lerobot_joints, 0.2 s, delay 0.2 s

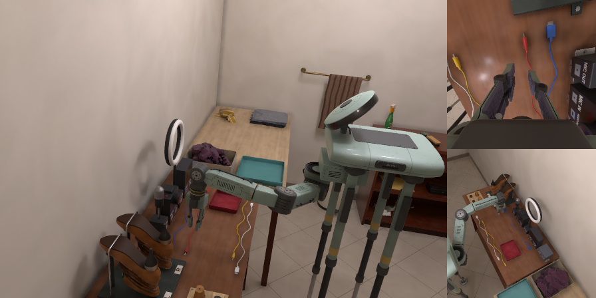R joints -68 104 85 75 -96 -98 -87, 748 319 912, 1 10 -100, 98 -18 -1, 25. Torso joints 590. Base. Camera 466 1672 1921, 12 -90 -42, -98 -17 8
{"j1.pos": -68.1, "j2.pos": 103.9, "j3.pos": 84.9, "j4.pos": 74.8, "j5.pos": -96.4, "j6.pos": -98.5, "j7.pos": -86.8, "grip.pos": 21, "t1.pos": 589.7, "forward.pos": 0.0, "left.pos": 0.0, "turn_left.pos": 0.0}

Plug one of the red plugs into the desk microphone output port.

{"j1.pos": -64.8, "j2.pos": 101.1, "j3.pos": 87.4, "j4.pos": 64.6, "j5.pos": -94.1, "j6.pos": -96.8, "j7.pos": -88.8, "grip.pos": 21, "t1.pos": 589.9, "forward.pos": 0.0, "left.pos": 0.2, "turn_left.pos": 0.0}
